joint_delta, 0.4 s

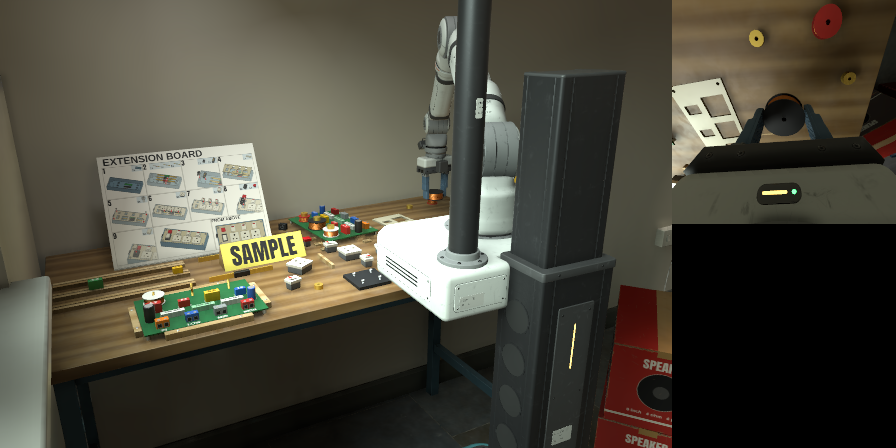R joints 23 51 87 0 42 -26, 623 -237 68, 0 0 -100, 5 -100 0, 56. Torso joints 572. Base. Camera -860 716 544, 88 -36 -31, -39 -92 -2

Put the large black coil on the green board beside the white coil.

R435422630500449565490 B500500500
